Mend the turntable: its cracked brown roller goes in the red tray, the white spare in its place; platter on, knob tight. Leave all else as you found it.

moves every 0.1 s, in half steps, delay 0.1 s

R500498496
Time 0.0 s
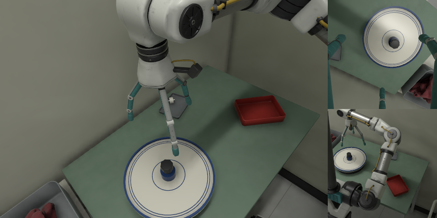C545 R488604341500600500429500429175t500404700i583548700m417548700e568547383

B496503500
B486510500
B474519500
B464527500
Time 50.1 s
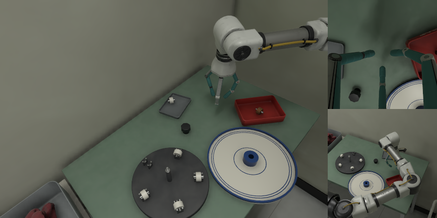C545 R535649408499599512565510425040t500474699i523514699m477514699e627583388

R369496529514500503500e375498471
R369496529514500503500
R371496529514500503500
R381500525512500504500
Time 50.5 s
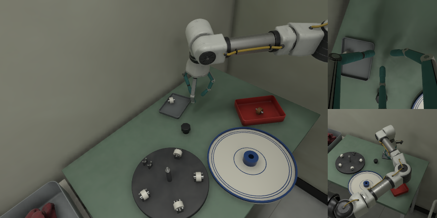C545 R513649414497598518565516425040t500474699i523514699m477514699e606583383

R395502522512500504500
R425512515
R452520510
R478518503504500502500
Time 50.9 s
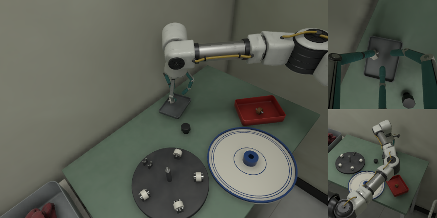C545 R495650418496597524564520426040t500474699i523514699m477514699e586584375

R492510500
hold
hold
hold
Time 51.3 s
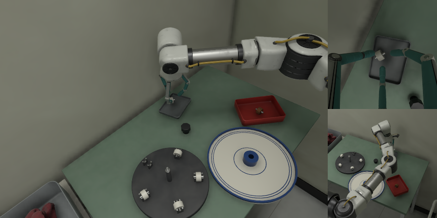C545 R492652419496597525564522427040t500474699i523514699m477514699e584586373

R500508500t500502500i497498500m503498500
R500516502t500506499i492495498m508495498
R500526504t500501500i498499500m502498500
R500530504t500498501i502501501m497501501
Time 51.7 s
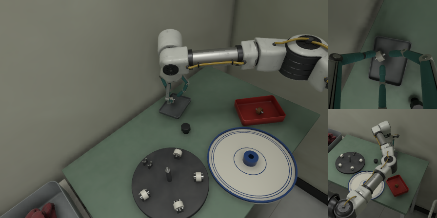C545 R492654420496597525564522427030t500477699i518511698m482510698e583587373

R500532504m495503501
R500528504t500502500i499499500m502499500
R498518502t500509500i492496500m509495500
R500510500502500502500t500513500i489494500m510494500
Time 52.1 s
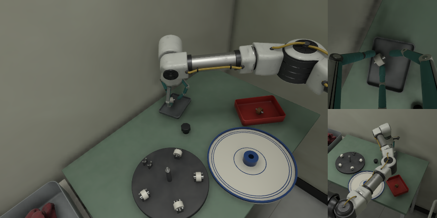C545 R492660421496597525564522427034t500476700i520512699m480511699e583590373

Rt500503499i497498499m503498499
Rt500505497i496497497m507494496
Rt500509495i492496495m513490493
Rm511490495
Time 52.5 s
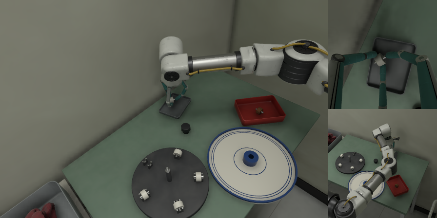C545 R491660422495596526564523427025t500479699i513507698m483511699e583590374

hold
Ri494497498m509490496
R502492496e492494496
R500478496e492486494
R500460492498502500500
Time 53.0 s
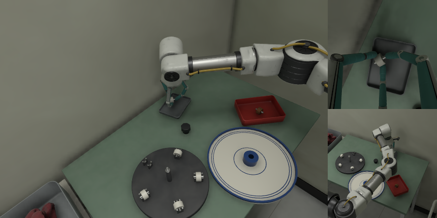C545 R491660421495596526564523427024t500479698i512507697m483511698e583590374

R495438484498504500500t500507498i496498499m508490497
R491434462496510502500
R481442433494518504500m507490497
R474460405490528504500
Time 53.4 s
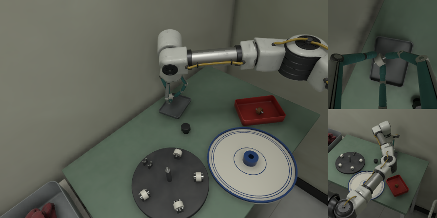C545 R491653420495597525562522425024t500479698i512507697m483511699e583586373

R470472385488534504500e473486479
R465482375486538505500e467488475
R465484371486540505500t500508498m509490496
R465486371486540505500
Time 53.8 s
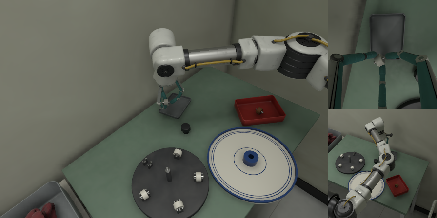C545 R486648403496598520548519414024t500479698i512507697m483510699e580583370

R465486369486540503500t500509498i495498498m510489496
R463486369488540502500
R465488369486540503500i495497498e457496464
R463490369486540503500e456494460
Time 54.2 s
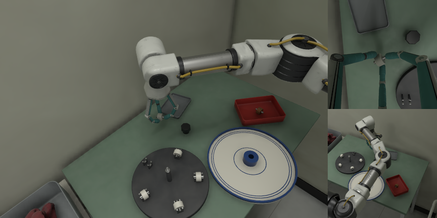C545 R480646381498599513526513404024t500479699i512507697m483510699e574582366

R465492371486540501500
R465496371488540500500
R465498373488538500500
R470504387488534500500
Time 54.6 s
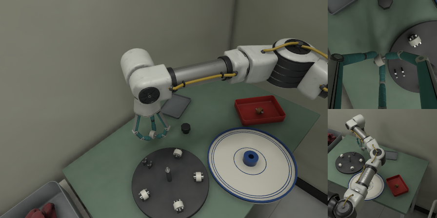C545 R474645360499600506503506400024t500479699i512507697m483510699e567581359

R474512409490528498500
R484520437494520498500e475510473
R491528462496512500500
R497524482t500510497i496498499m510488495
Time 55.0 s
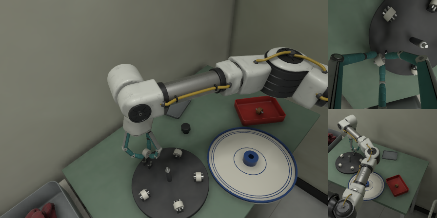C545 R470647343500600501486501401024t500479699i512507697m483510699e561582353

R500514494
hold
hold
hold
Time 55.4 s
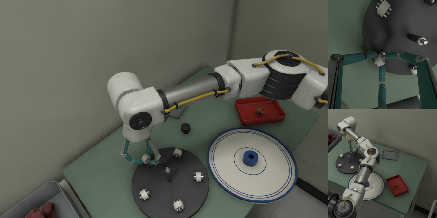C545 R469650341500600500484500401024t500479699i512507697m482510699e561584353

R504500496502496502500
R504500496504490504500
R504502496
hold
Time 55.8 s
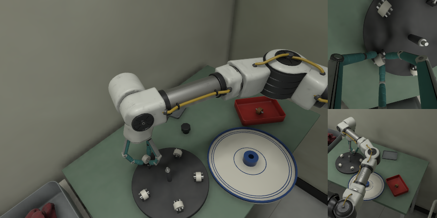C545 R469650341498600501487501401024t500479699i512507697m482510699e562584354

R502502496
R502502496i497498499
R502504498
R500506498
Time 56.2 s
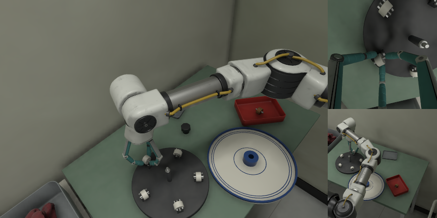C545 R469651341498600501488501401024t500479699i512507697m482510699e562584355

hold
hold
hold
hold
R502500496502494500500
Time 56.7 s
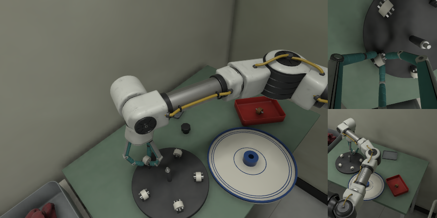C545 R469652341498600501488501401024t500479699i512507697m482510699e562585355

R502502498502488500500
R502506498500486500500
R500508498i498498499
R500508498
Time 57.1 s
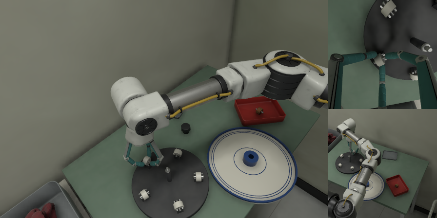C545 R469653341498600502494502400024t500479699i512507697m482510699e562585355

R500508496500502500500
R500510496500508500500
R500510496500514500500
R500510496
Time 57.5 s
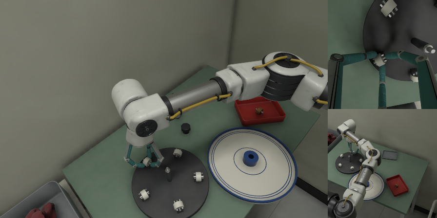C545 R469655341498600501492501400024t500479699i512507697m483510698e562586355

R500508496
hold
hold
hold
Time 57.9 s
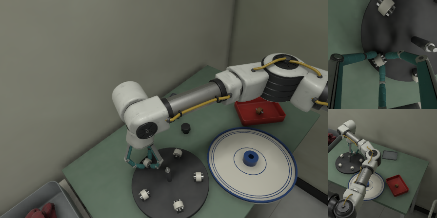C545 R469656341498600501488501401024t500479699i512507697m483510698e562587355

Rt500505499i499499500m505494498
Rt500501500i500500501m500500501
Rt500499500i501501500m499500500
Rt500498500i502501500m499501500
Rt500498500m498501500
Rt500498500i503501500m498501500
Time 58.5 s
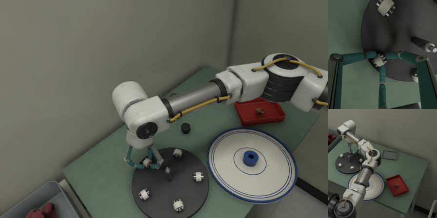C545 R469656341498600501488501401027t500477699i513508698m481511699e562587355

Rt500498500
Rt500499500i503502500
Ri505504501m498501500
Ri505504501
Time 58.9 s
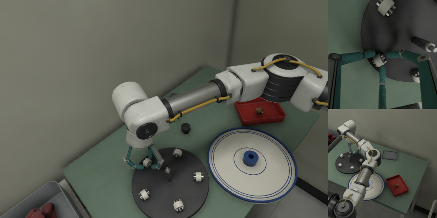C545 R469656341498600501489501401032t500475699i517509698m479512699e562587355

R502490498t500495500i508505501m494503500
R502474498t500489501i511506501m490505501
R504448498e502472496
R508418498502498500500e504454494
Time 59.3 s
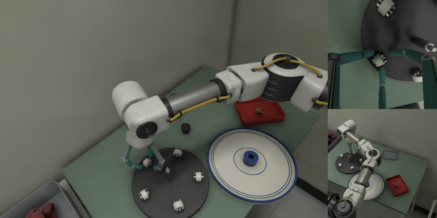C545 R469655341498600501489501401047t500469699i525515699m474515699e562587355

R526402499502488500500
R550402498502476500500i501501500
R580422499500462500500
R606450502500450498500
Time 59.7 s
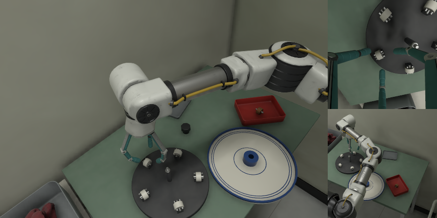C545 R473641341498600502494502400059t500464700i531518699m469518700e565579357

R624476501500442498500e593494578
R632496501500438496500e599504576
R632508501500438496500e603512572
R632518501500436496500e603522566
